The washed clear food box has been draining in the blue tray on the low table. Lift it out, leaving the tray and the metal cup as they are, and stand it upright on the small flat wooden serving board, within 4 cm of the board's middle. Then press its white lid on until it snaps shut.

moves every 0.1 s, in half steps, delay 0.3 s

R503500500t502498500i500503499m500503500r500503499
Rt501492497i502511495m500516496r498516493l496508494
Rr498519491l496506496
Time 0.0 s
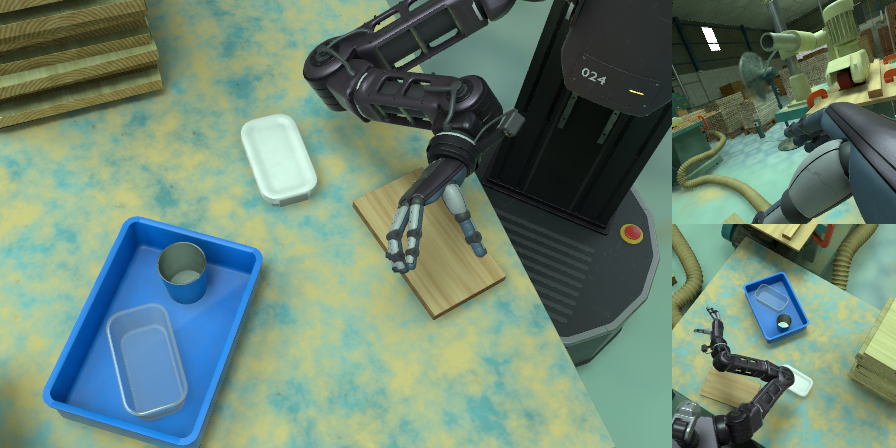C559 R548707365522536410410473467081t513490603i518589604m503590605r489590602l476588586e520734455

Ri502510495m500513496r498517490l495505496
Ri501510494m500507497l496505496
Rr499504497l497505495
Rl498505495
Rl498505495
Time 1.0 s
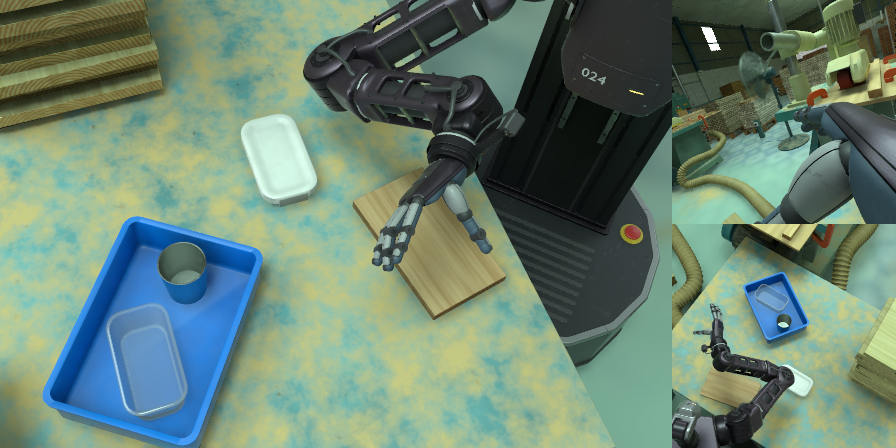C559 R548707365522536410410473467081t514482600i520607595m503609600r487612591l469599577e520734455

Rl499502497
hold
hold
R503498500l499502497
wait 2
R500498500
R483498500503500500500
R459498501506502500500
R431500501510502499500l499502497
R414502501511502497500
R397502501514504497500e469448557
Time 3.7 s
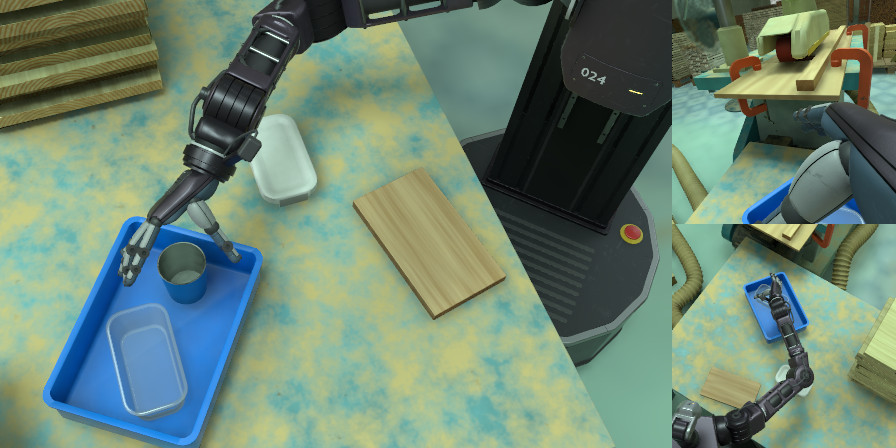C559 R471722366520564426406492467081t514482600i520607595m503609600r487612591l467604571e510714467

R473512499
R492504500
R501498501500502500500
hold
hold
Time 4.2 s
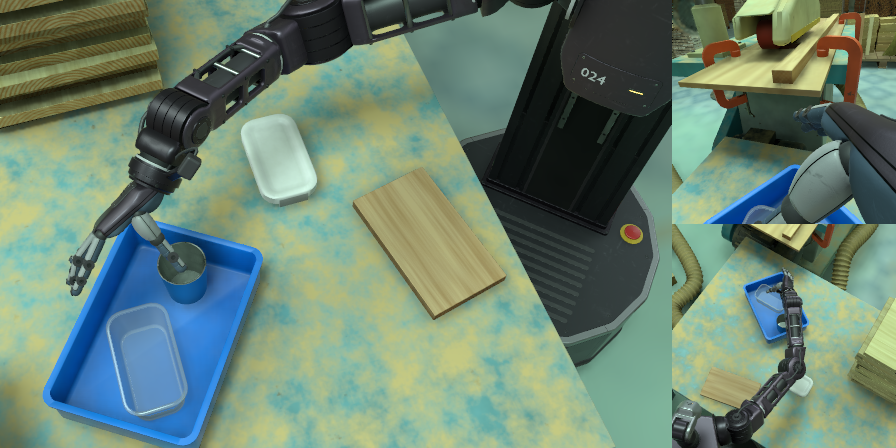C559 R456729367520569431406495468081t514482600i520607595m503609600r487612591l467605570e511713457

R503502500
R503512500e500512500
R503528500e500528500
R501542501e500542500
R501552501e501548501
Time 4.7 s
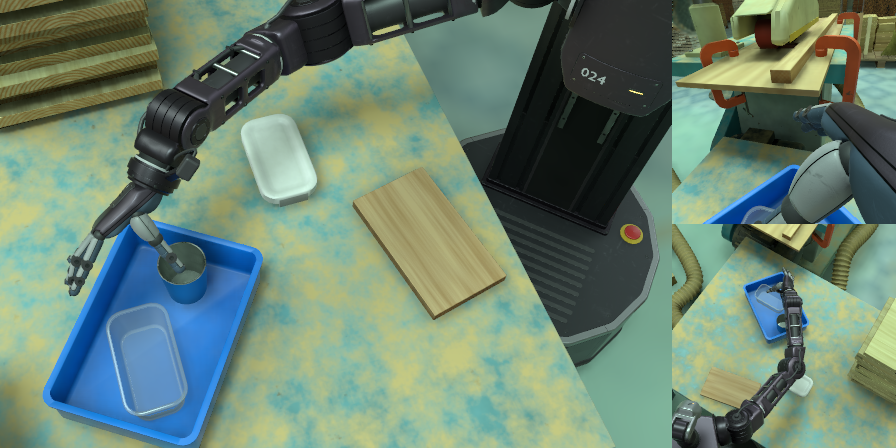C559 R455729367520569430405495468081t514481600i520607595m503609600r487612591l467605570e511713457

R503550500e500546500
R503544500e500544500
R501540501e500544500
R501540501e500544500
R503540500e500544500
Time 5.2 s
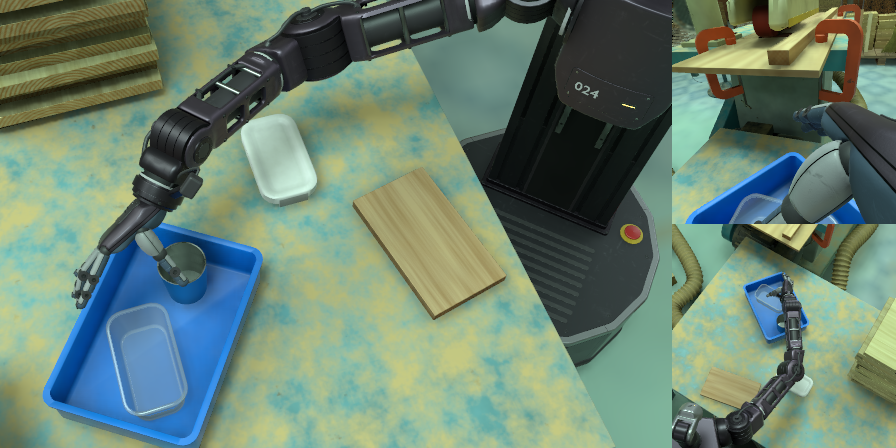C559 R455740367520569431405495468081t514481600i520607595m503609600r487612591l467605570e511722457

R503542500e500544500
R503540500e500544500
R501542501e500546500
R503542500e500546500
R503538500e500542500
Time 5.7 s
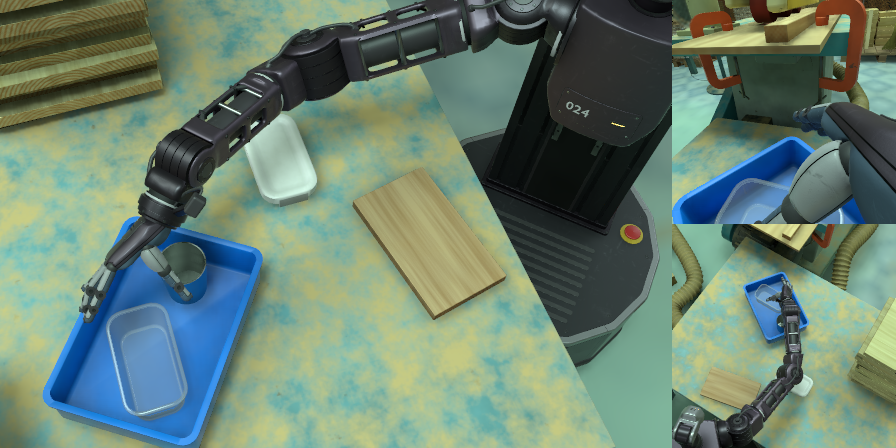C559 R455752367519569430405495468081t514481600i520607595m503609600r487612591l467605570e511735457

R503524500e499532499
R501508501
hold
hold
hold
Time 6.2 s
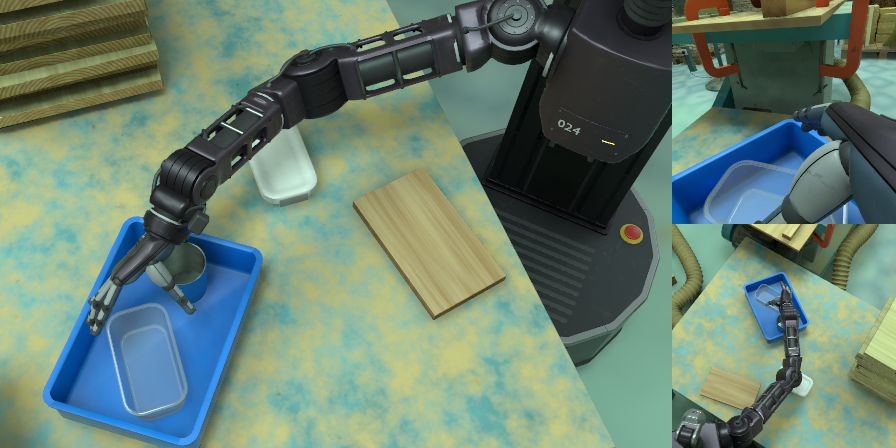C559 R456760367520569430405495468081t514482600i520607595m503609600r487612591l467605570e511743457

hold
R500514492501500501500
R497532483506500503500
R497550475507498504500
R496558473507498504500
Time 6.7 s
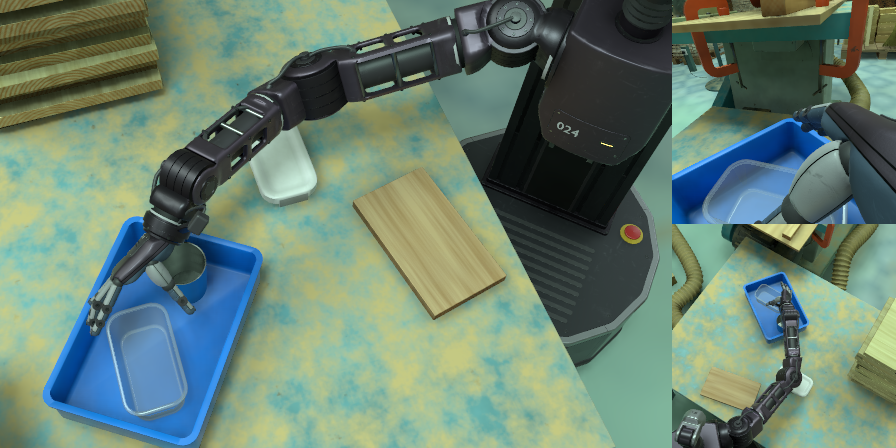C559 R455760367519569430405495469081t514482600i520607595m503609600r487612591l467605570e511744457

R497560477
R499556484503500500500
R501544493
R504532496
R504518499
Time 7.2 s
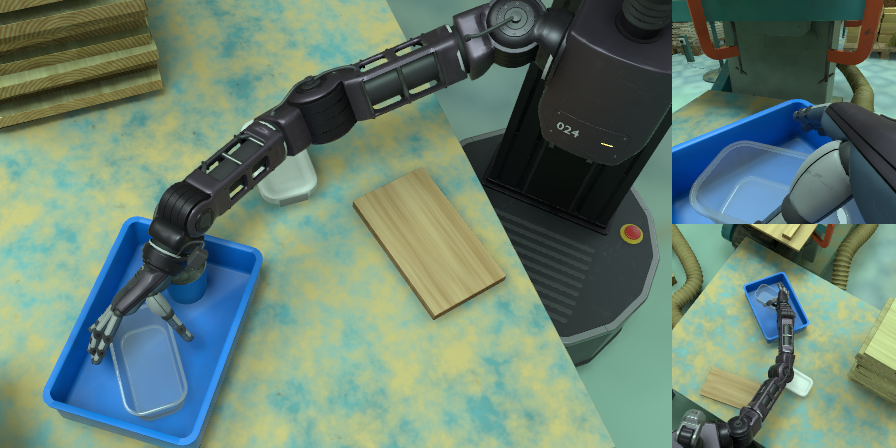C559 R454774361519573434406494467081t514482600i520607595m503609600r487612591l467605570e514746448

Rl499502497
R503504500l499502497
Rl498502497
Rl497501498
R503500500500500500500t499512504i498493504m500490504l497499501
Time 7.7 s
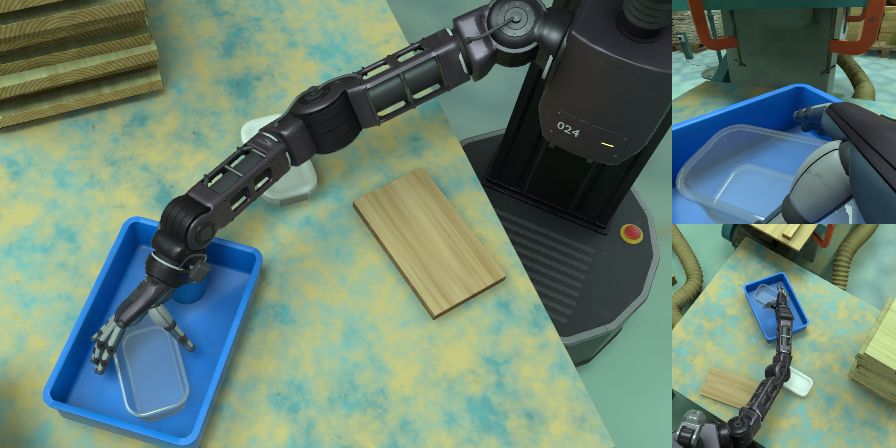C559 R454779360518573434406494467081t514482600i520607595m503609600r487612591l467607567e516748445

Rt497514504i498491505l498497504
Rt495521505i499491505m500490504l500496506
Rt493519504i499490504m500490503l502495507
Rt496515504i500490504m500490503l504495507
Rt498513503m500489503l506495506
Rt501512502i499490503m500489502l507495506
